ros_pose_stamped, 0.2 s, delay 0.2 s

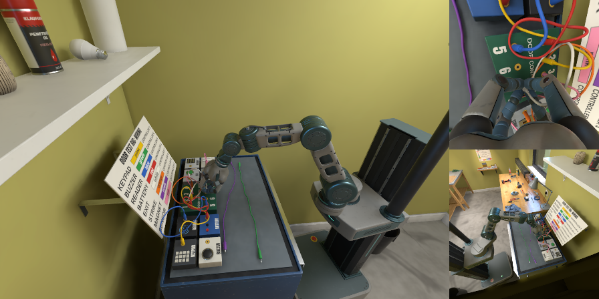R 702 -101 1029, 41 -12 -90, 41 -86 30, 4, tips 0 -10 156, 11 0 156, 0 13 157, -12 0 156. Base. Camera 771 561 1676, -19 -81 -55, -97 23 -1
pose: {position: {x: 0.7024, y: -0.1010, z: 1.0287}, orientation: {x: 0.946, y: 0.238, z: 0.187, w: 0.113}}
gripper: {position: 0.0040}
thumb: {thumb_x: 0.0000, thumb_y: -0.0102, thumb_z: 0.1560}
index: {index_x: 0.0110, index_y: 0.0000, index_z: 0.1564}
middle: {middle_x: 0.0000, middle_y: 0.0128, middle_z: 0.1568}
ring: {ring_x: -0.0122, ring_y: 0.0000, ring_z: 0.1562}
base: {forward: 0.0000, left: 0.0000, turn_left: 0.000}

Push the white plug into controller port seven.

pose: {position: {x: 0.7024, y: -0.1009, z: 1.0286}, orientation: {x: 0.946, y: 0.238, z: 0.187, w: 0.113}}
gripper: {position: 0.0000}
thumb: {thumb_x: 0.0000, thumb_y: 0.0128, thumb_z: 0.1400}
index: {index_x: -0.0220, index_y: 0.0000, index_z: 0.1294}
middle: {middle_x: 0.0000, middle_y: -0.0222, middle_z: 0.1288}
ring: {ring_x: 0.0218, ring_y: 0.0000, ring_z: 0.1292}
